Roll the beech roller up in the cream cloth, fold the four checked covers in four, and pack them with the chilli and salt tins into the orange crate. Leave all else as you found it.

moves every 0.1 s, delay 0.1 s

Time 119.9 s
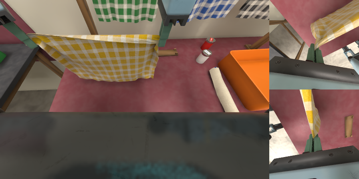C563 R519552316500600499499501600003e590509290 L414552313500600500572500430002e364532265 E500563

hold
hold
hold
L500500500
hold
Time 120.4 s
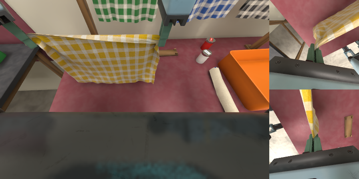C563 R519552316500600500499500600003e590509290 L414552313500600501572500430002e364532265 E500563

hold
hold
hold
R500500500
hold
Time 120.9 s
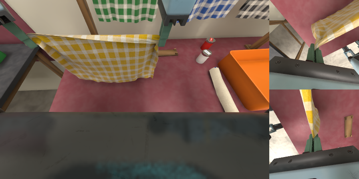C563 R519552315500600500499500600003e590509290 L414552313500600501572500430002e364532265 E500563

hold
hold
hold
hold
hold
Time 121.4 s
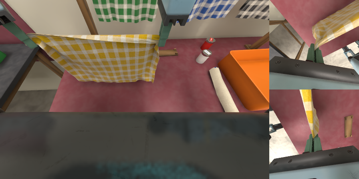C563 R519552316500600500499500600003e590509290 L414552313500600501572500430002e364532265 E500563

hold
hold
hold
hold
hold
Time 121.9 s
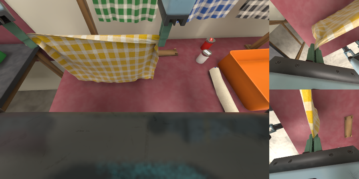C563 R519552316500600500499500600003e590509290 L414552313500600501572500430002e364532265 E500563

hold
hold
hold
hold
hold
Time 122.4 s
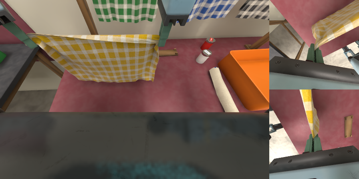C563 R519552316500600500499500600003e590509290 L414552313500600501572500430002e364532265 E500563

hold
hold
hold
hold
hold
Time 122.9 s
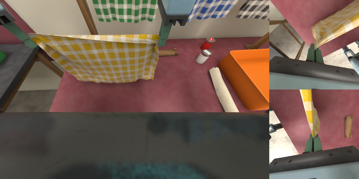C563 R519552316500600500499500600003e590509290 L414552313500600501572500430002e364532265 E500563

hold
hold
hold
hold
hold
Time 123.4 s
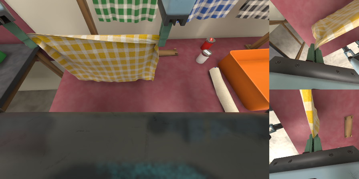C563 R519552316500600500499500600003e590509290 L414552313500600501572500430002e364532265 E500563

hold
hold
hold
hold
hold
R500500508 L499501509501496500500e501497502
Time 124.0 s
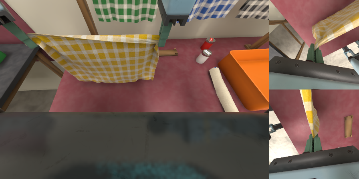C563 R519552316500600500499500600003e590509290 L414552313500600501572500430002e364532265 E500563

R500501517e497500501 L499501519503493499500e502493502
R500504525 L499503527506490499500e504493504
R500506528 L499505530507487499500
R500505525501500500500 L499505528507486499500
R500507520 L499507523507486499500
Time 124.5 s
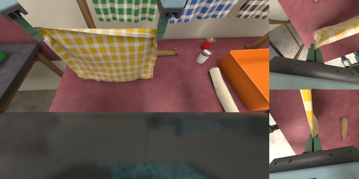C563 R519554327500600499499501600003e586511292 L413554326501600509584504445002e367530267 E500563

R500508513 L499508515507486499500
R501510507 L498509508506488499500
R501512501 L498511501502491499500
R501514496 L499514496499494499500
R501516493 L500516493498495499500
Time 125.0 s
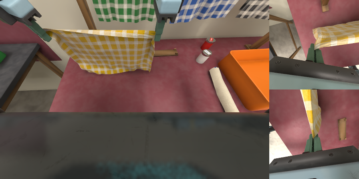C563 R518559330500600500499500600003e585513293 L413558330500599516592506462002e366532267 E500563

R501517491 L500517491498495499500
R501517489 L499517490497496499500
R501517488e506503499 L499517489497497500500
R502517487 L499517487497498500500
R502516485 L499516485497499500500
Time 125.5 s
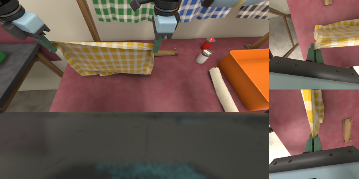C563 R518568325500600500499500600003e588517294 L413568325500599512594504467002e364536265 E500563

R501516482 L499516482496500500500
R501515480 L499515480496500500500
R502516479499500500500 L499516479496500499500
R502516478 L500515478497500499500
R502515478 L500515478497499500500
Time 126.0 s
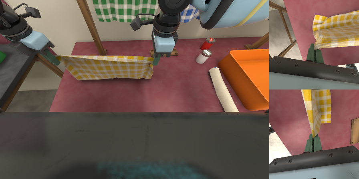C563 R519576316500600500499500600003e592520293 L413576315500600505594501467002e361539260 E500563

R502514478e504501498 L499515478496499500500
R501514478 L499514479e493502486
R501514478 L499514479498500500500
R502513479 L499513479
R502514479 L500514479
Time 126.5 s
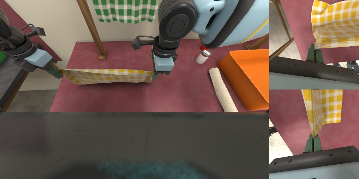C563 R519584305500600500499500600003e594522293 L414585304500600501594500467002e358541253 E500563

R502513479 L499513479
R502513478 L499512479
R502513478 L499512479
R502513477 L499512478
R502512477 L499512478
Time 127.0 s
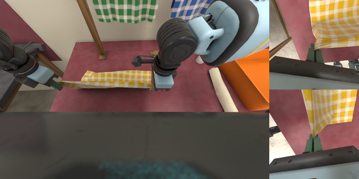C563 R519592293500600501499499600003e595525293 L414592292500600501594500467002e354543244 E500563

R502511478 L499511478
R501509483 L499509482
R501506487 L499506488
R502503493 L499503494
hold
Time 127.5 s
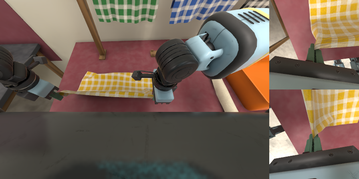C563 R519596285500600501499499600003e594527294 L414596284500600501594500467002e352543238 E500563

hold
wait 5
R501499505 L499499506
R501498511 L499497513
R502498518e502498499 L499496520
R502498523e502497498 L500496525
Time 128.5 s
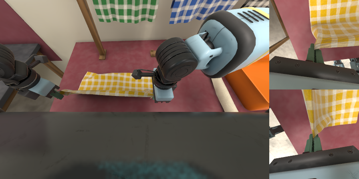C563 R519595288500600500499500600003e595527294 L414595288500600501594500467002e353544242 E500563

R501498524 L500497527
R501498524 L500498526
R502499523 L500499526
R502500523 L500500525
R502502524 L500501525
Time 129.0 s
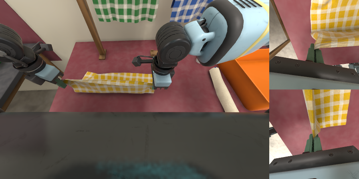C563 R519594299500600500499500600003e595527293 L414594300500600500594500467002e356545250 E500563

R502503523 L500502525e508499517
R502504523 L500504525
R502505523e496502502 L500505525
R502506522e496501502 L500506524
R502507521 L500507523
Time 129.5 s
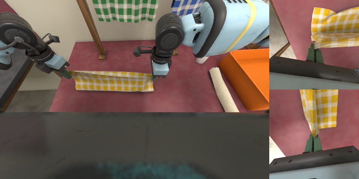C563 R520595312500600500499500600003e594529294 L415595313500600500594500467002e360545259 E500563

R502509519 L500508521
R502509519 L500508521
R503512519 L500512520
R503513519 L500513519
R502514517 L500514518
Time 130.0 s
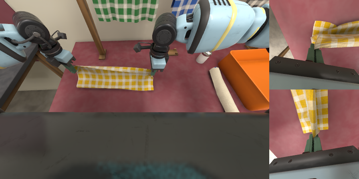C563 R521600322500600500499500600003e592532296 L415600325500600500594500467002e365547266 E500563

R502514515 L500514516
R502514513 L500514514
R502514512 L500514513
R502514511e495505502 L500514512
R502514509 L500514511
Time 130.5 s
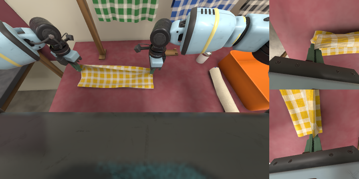C563 R521607330500600500499500600003e589537297 L416607333500600500594500467002e369551271 E500563

R502514508 L499513509
R502514507 L499513507
R501512506 L499512507
R501512505 L499512506
R502511504 L500511505
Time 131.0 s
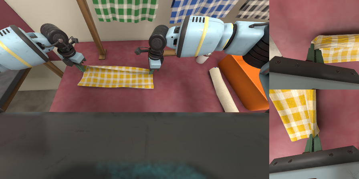C563 R522615334500600500499500600003e586542298 L416615338500600501594500467002e373554275 E500563

R502510503 L500510504
R501508502 L499507502
R501505501 L499505501
R501502501
L499501500
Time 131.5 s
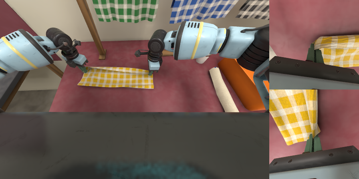C563 R522619336500600500499500600003e586544298 L416619340500600501594500467002e374556276 E500563

hold
hold
R501497499 L498496499
R501492498 L498492498
R501488497 L498489497
R501487495 L498487495
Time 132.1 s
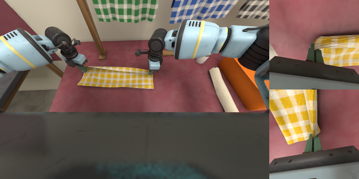C563 R522617335500600500499500600003e586543298 L416617339500600501594500467002e374555275 E500563

R502490494 L498489494
R502493493e505492498 L498492492
R501497490e505493498 L498496490
R501499488 L497499487
R501501487 L497501486
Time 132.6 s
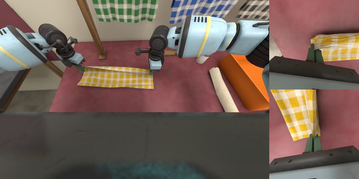C563 R522613331500600500499500600003e588539297 L416613334500600501594500467002e370553272 E500563

R501501489 L497501488
R502504493 L498503493
R502506498 L499506498
R502510502 L499510502
R502513504 L499512504
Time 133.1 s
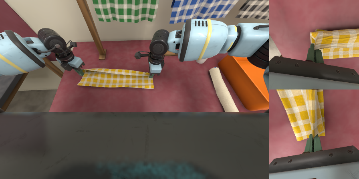C563 R522616328500600500499500600003e589541297 L416616331500600501594500467002e369554270 E500563

R502512504 L499511504e502501502
R502509503 L499508503
R502505502 L498504502
hold
hold
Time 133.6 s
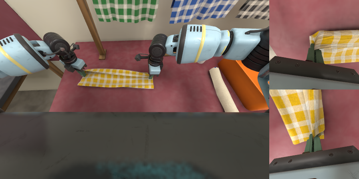C563 R522620330500600500499500600003e588543298 L416619333500600501594500467002e370555271 E500563

hold
R502495499 L498495499
R502489498 L498490498
R502483496 L498484497
R502480495 L498480495
R502478493e504485498 L498477494
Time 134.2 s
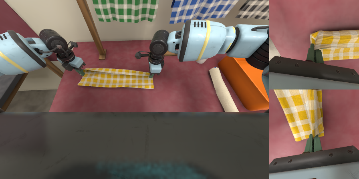C563 R522614328500600500499500600003e589541297 L416614332500600501594500467002e369554271 E500563

R502478491 L498477493
R502478489 L498477491
R502478487 L498477489
R502478485 L498479487
R502480483 L498480486
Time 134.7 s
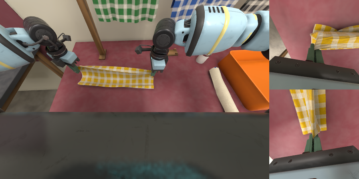C563 R522603323500600500499500600003e592534296 L416603327500600501594500467002e366549268 E500563

R503482481 L498482484
R503484479e507487495 L498483482
R502486477 L498485479
R502488475 L497487477e490492484
R502492476 L498492478
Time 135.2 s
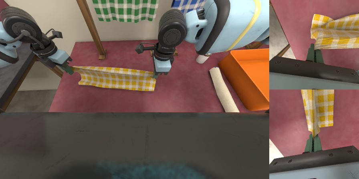C563 R522593311500600500499500600003e596527293 L416593316500600501594500467002e362545261 E500563

R503498479 L499498480
R503508480 L499507481
R502513481 L498512482
R502515484 L498515484
R502514488 L498513488
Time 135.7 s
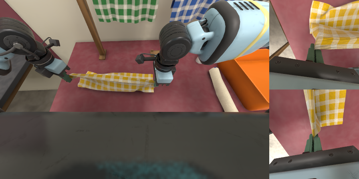C563 R522597302500600500499500600003e597528293 L416597307500600501594500467002e359546256 E500563

R502509496 L498508496
R502503503 L498503504
R502500513 L498500514
R502499521 L498498522
R502499524 L498498525
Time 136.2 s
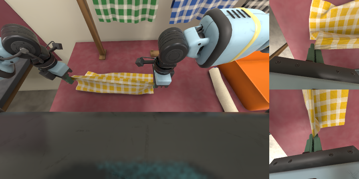C563 R522599304500600500499500600003e597531293 L416599309500600500594500467002e359547256 E500563

R502500525 L498499525
R501503524e494501503 L498502524
R501506523e494501503 L498506524e508500514
R501508522 L498509522
R502509521 L498509521
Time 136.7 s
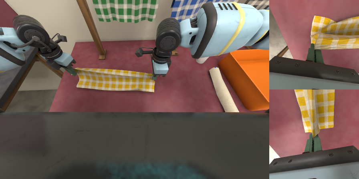C563 R522600316500600500499500600003e595531294 L416600322500600500594500467002e364547264 E500563

R502511519 L499511519
R501513517 L499512517
R501514515 L498513515
R501515513 L498514513
R501515510 L498515511
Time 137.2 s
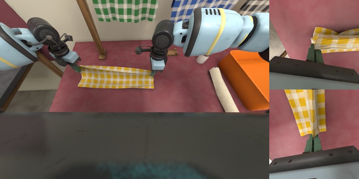C563 R522606326500600500499500600003e591535296 L416606331500600500594500467002e368550270 E500563

R502514509 L498515509
R502514507 L499514507
R502513506 L499513506
R501512505e497503501 L498511505
R501512504 L498511504
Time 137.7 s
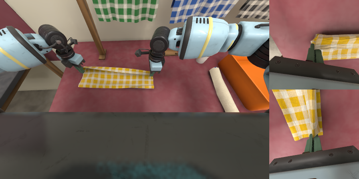C563 R522613330500600500499500600003e589540297 L416614335500600500594500467002e371553272 E500563

R501511503 L499511503
R502511502 L499511502
R502508502 L499508502
R501506501 L499505501
hold
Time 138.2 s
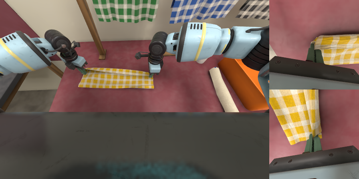C563 R522619331500600500499500600003e588543298 L416619336500600501594500467002e372555274 E500563

L498501500
hold
hold
R502496498 L499496498
R502491496 L499490496
R502485493 L499484493
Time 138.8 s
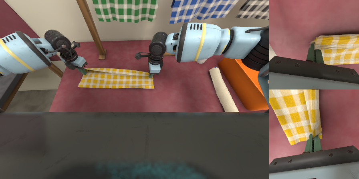C563 R522618331500600500499500600003e588542298 L416618336500600501594500467002e372555273 E500563

R502482490 L498481490
R502480489 L498480488
R502480488 L498480487
R501480486e505485497 L498479486
R502480484 L499479484
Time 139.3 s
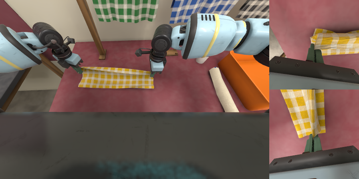C563 R522608326500600500499500600003e591538296 L416608330500600501594500467002e368552270 E500563

R502482483 L498482482
R502484481 L498484481
R502487480 L499487479
R502491479 L499490477
R502494479 L498493477
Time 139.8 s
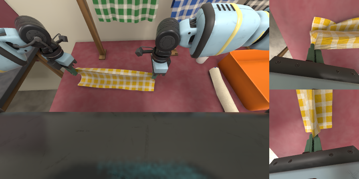C563 R522600315500600500499500600003e595532294 L416600319500600501594500467002e363548263 E500563

R502495479 L498495477
R502498482 L499499480
R502502486e503496498 L499502485
R502508489 L499507488
R502513490 L499512490
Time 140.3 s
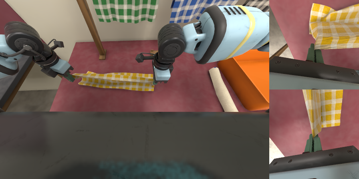C563 R522600307500600501499499600003e597531294 L416600311500600501594500467002e360548258 E500563

R501515492 L498515491
R501512494 L498512494
R502507498 L499507498
R502502503 L499502504
R501498511 L499498512
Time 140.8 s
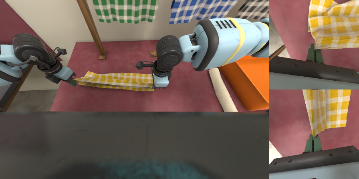C563 R522606305500600500499500600003e597534294 L416606308500600501594500467002e359549256 E500563

R501496517 L498495518
R501497520 L498496521
R501499519 L498498521
R501501519 L498501521
R501504519 L498504521e507499513
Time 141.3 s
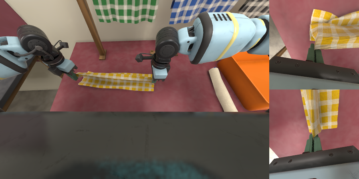C563 R522605315500600500499500600003e595535295 L416605318500600500594500467002e363550263 E500563

R501507518e495502503 L498506520
R501508517e494502503 L499507519
R501507516e496503502 L499508518
R501510514e496504502 L498510516
R502513514 L498512515
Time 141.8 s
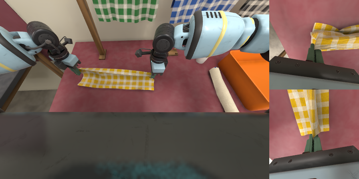C563 R522608323500600500499500600003e592536296 L416608328500600500594500467002e367550268 E500563

R501514513 L498513514
R501514510 L499515511
R501513508 L499514509
R502513506 L499512507
R502512505 L498511506
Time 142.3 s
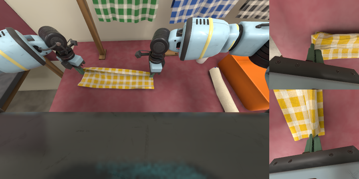C563 R522614328500600500499500600003e590539297 L416614333500600500594500467002e370553272 E500563

R501511504 L499511505
R501510503 L499510503
R501508502 L499508502
R501506501 L499505501
hold
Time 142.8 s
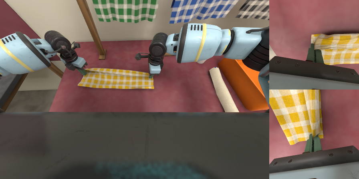C563 R522619330500600500499500600003e588543298 L416619335500600501594500467002e371555273 E500563

L499501500
hold
hold
R501501500500500500523 L498500500500500500524
hold
hold
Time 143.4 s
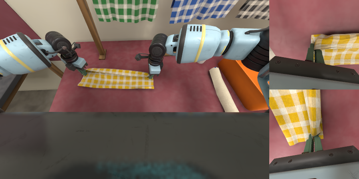C563 R522620330500600500499500600020e588543298 L416620335500600501594500467019e371555273 E500563

R500499500
hold
R500498501 L500499501
R501497503500500500503 L499497502500500500503
R502495504 L497494503
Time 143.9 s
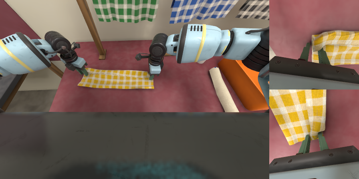C563 R522619331500600500499500600026e588543298 L416619335500600501594500467028e371555273 E500563

R504492504500500500503 L496491504500499500503
R505488504 L496488503500498500500
R506485503500500500503 L496485502500497500503
R508482502e507487497 L495482501500496500500
R511479501500500500503 L495479501500495500503
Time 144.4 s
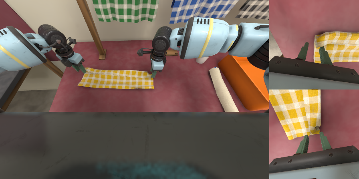C563 R525613332500600500499500600035e590541297 L413613337500600501596500470035e371553273 E500563

R514480500500504500500 L497480500500495500500
R517482499500508500503 L499482499500495500503
R522484496500511500500 L499484496499495500500
R527485492500514500503 L500485493500496500503
R533487488500515500500 L502487488500496500500
